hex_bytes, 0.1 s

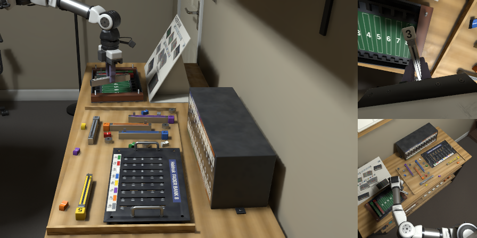R -236 564 1459, -1 100 0, 57 0 -82, 15. Base. Camera 1462, 2 45 89, 100 -5 0

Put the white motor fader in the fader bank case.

8A06CE8047F68038BAFFE800800800
